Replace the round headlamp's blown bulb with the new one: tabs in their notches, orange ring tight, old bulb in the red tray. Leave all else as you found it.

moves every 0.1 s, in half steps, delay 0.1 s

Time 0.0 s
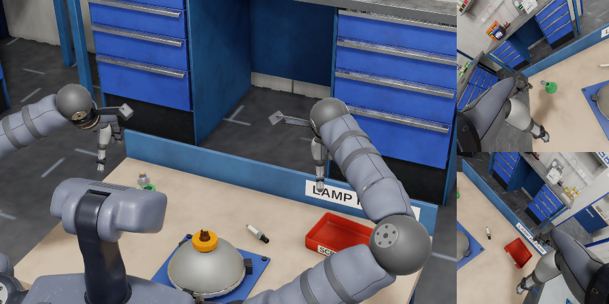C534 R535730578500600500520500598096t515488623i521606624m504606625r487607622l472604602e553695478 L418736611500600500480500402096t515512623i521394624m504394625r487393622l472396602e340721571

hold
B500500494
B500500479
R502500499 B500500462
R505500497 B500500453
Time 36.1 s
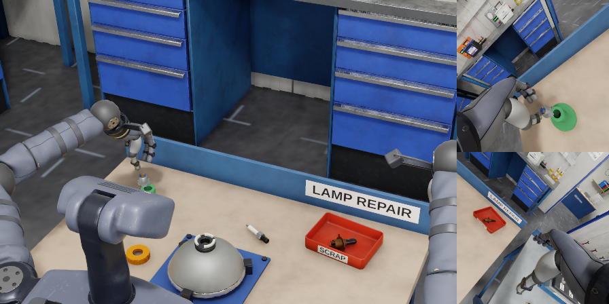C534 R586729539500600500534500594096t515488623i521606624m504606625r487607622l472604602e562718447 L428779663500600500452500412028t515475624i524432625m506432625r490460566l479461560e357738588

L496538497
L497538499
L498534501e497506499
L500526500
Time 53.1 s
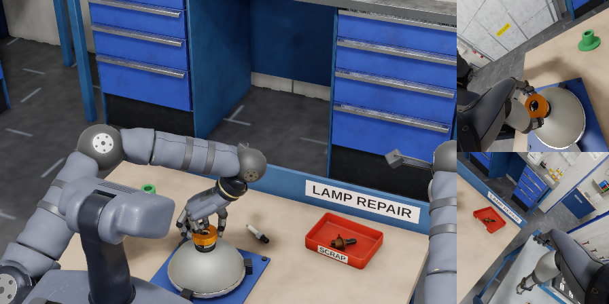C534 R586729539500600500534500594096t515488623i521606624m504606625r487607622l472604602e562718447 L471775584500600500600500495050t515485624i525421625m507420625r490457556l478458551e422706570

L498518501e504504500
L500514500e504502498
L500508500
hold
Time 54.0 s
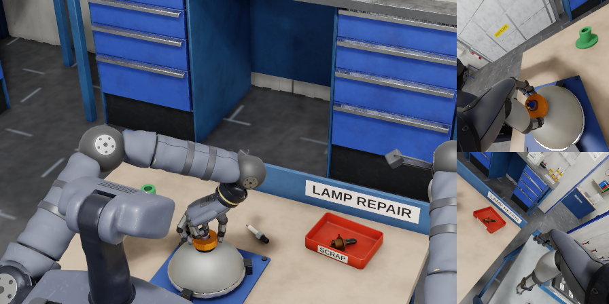C534 R586729539500600500534500594096t515488623i521606624m504606625r487607622l472604602e562718447 L471779584500600500599500487050t516485624i525420625m507420625r490457556l478458551e422707571

L499504498500598500500e455504526
L499504498500608500500e450468504
L499504498500610500500
L500504500500610500500
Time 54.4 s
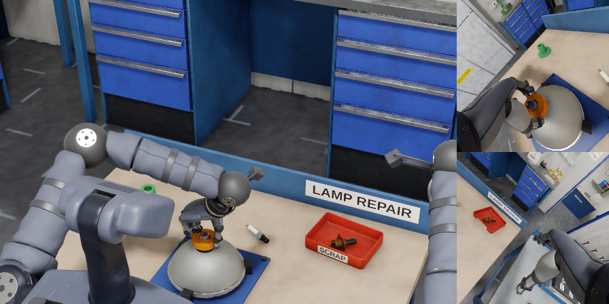C534 R586729539500600500534500594096t515488623i521606624m504606625r487607622l472604602e562718447 L471779584500600500569500428050t516485624i525420625m507420625r490457556l478458551e413707576

L500504500500612500500
L500504500500612500500
L499504498500610500500
L499504498500610500500e393534525
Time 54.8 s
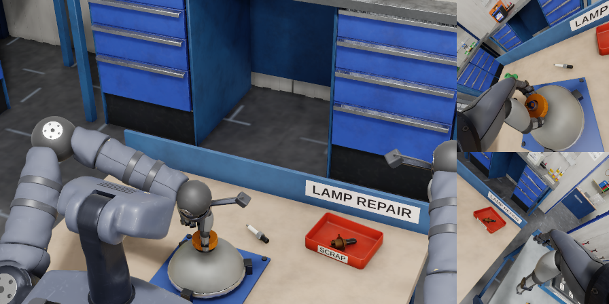C534 R586729539500600500534500594096t515488623i521606624m504606625r487607622l472604602e562718447 L470779584500600500494500400050t516485624i525420625m507420625r490457556l478458551e395707581

L499504498500610500500
L499504498500602500500e413544514
L499504498499594498500
L501504497499588498500
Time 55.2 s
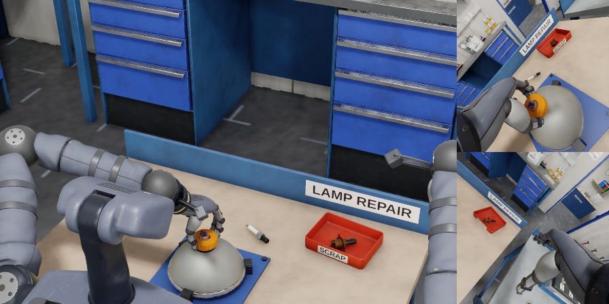C534 R586729539500600500534500594096t515488623i521606624m504606625r487607622l472604602e562718447 L470779584499600500425500434050t516485624i525420625m506420625r490457556l478458551e374715585

L499504498499582498500
L499504498500580500500
L502504499500582500500e499584523
L501504497500586500500e519614528
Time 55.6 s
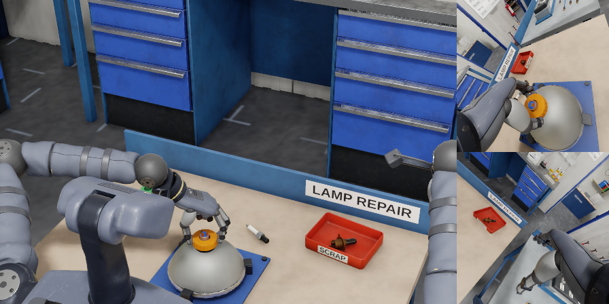C534 R586729539500600500534500594096t515488623i521606624m504606625r487607622l472604602e562718447 L470779584500600500401500490050t515485624i525421625m506420625r490457556l478458551e367725588

L499504498499592498500
L499504498498600501500
L501504497500606500500
L501504497500610500500t507457485i497523495m499522494r500500499
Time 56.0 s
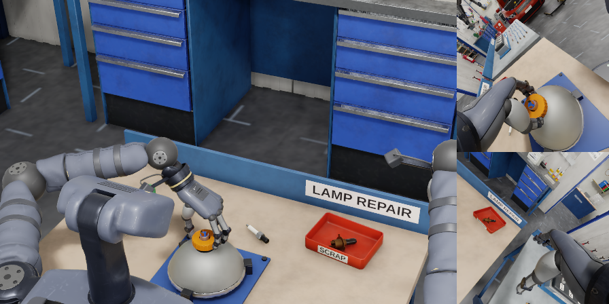C534 R586729539500600500534500594096t515488623i521606624m504606625r487607622l472604602e562718447 L470779585500600501416499555050t515485624i525421625m506420625r490457556l478458551e375743593

L499504498498612501500e606504499
L499504498498612501500
L501504497500606500500e594476485
L498504496500586500500e573464484
